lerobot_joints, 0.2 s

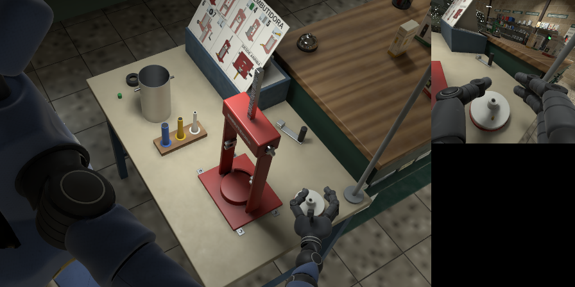R joints 65 75 -111 108 28 8 143, 757 -364 106, 75 63 -19, 66 -71 25, 46, tips 0 -35 177, 15 33 178, -15 33 178. Torso joints 693. Base. Camera 18 -720 1387, 37 44 -81, 81 -58 5
{"j1.pos": 64.8, "j2.pos": 74.9, "j3.pos": -111.2, "j4.pos": 108.0, "j5.pos": 27.7, "j6.pos": 8.4, "j7.pos": 143.4, "grip.pos": 30, "thumb_x.pos": 0.0, "thumb_y.pos": -35.0, "thumb_z.pos": 176.5, "index_x.pos": 15.2, "index_y.pos": 33.1, "index_z.pos": 177.8, "middle_x.pos": -15.2, "middle_y.pos": 33.2, "middle_z.pos": 178.2, "t1.pos": 693.5, "forward.pos": 0.0, "left.pos": 0.0, "turn_left.pos": 0.0}

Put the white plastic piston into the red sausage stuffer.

{"j1.pos": 62.6, "j2.pos": 72.8, "j3.pos": -111.1, "j4.pos": 106.0, "j5.pos": 29.7, "j6.pos": 8.5, "j7.pos": 143.0, "grip.pos": 30, "thumb_x.pos": 0.0, "thumb_y.pos": -35.0, "thumb_z.pos": 176.9, "index_x.pos": 15.2, "index_y.pos": 33.2, "index_z.pos": 178.6, "middle_x.pos": -15.2, "middle_y.pos": 33.6, "middle_z.pos": 178.3, "t1.pos": 693.4, "forward.pos": 0.1, "left.pos": 0.0, "turn_left.pos": 0.0}
